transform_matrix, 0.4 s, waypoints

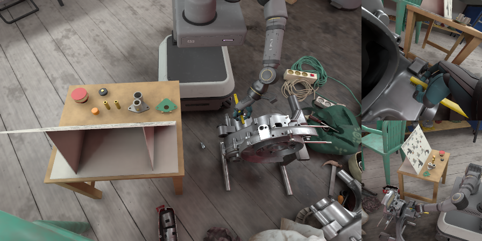R 453 169 300, 43 9 -90, 9 -99 -6, 1, tips 15 29 90, 16 46 91, 6 38 52. Base. Camera 881 -108 1099, -48 1 -88, 4 100 -1
matrix: 0.899 0.091 0.429 0.453 0.055 -0.994 0.094 0.169 0.435 -0.061 -0.898 0.300; gripper: 0.001; thumb: 0.015 0.029 0.090; index: 0.016 0.046 0.091; middle: 0.006 0.038 0.052
base: 0.000 0.000 0.000

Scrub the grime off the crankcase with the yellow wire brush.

matrix: 0.907 0.089 0.412 0.467 0.056 -0.994 0.093 0.169 0.418 -0.061 -0.906 0.298; gripper: 0.000; thumb: 0.018 0.052 0.073; index: 0.021 0.025 0.073
base: 0.001 0.000 0.001
